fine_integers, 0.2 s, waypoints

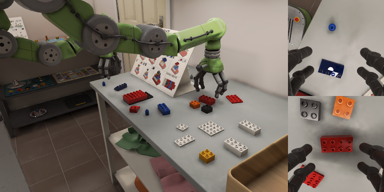R 661 -303 52, 0 0 -100, 6 100 0, 77, tips 18 -46 146, 18 46 147, -18 46 146, -18 -46 146. L 500 182 75, 0 0 -100, 95 31 0, 78, tips 19 47 146, 18 -47 147, -18 -47 146, -18 47 147. Base. Camera -128 -745 469, 61 66 -44, 71 -70 -7
66113,-30283,5247,884,31380,42,7669,1834,-4641,14637,1842,4629,14652,-1842,4582,14626,-1842,-4577,14626,50006,18224,7527,-18425,-25409,58,7812,1884,4698,14644,1842,-4714,14678,-1842,-4689,14643,-1842,4653,14680,0,0,0

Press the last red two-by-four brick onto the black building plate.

66818,-30134,3047,831,31345,34,7610,1834,-4641,14634,1842,4594,14652,-1842,4618,14696,-1842,-4616,14696,50016,18301,7475,-18425,-25410,63,7759,1884,4675,14644,1842,-4679,14678,-1842,-4699,14636,-1842,4648,14681,-8,-65,4
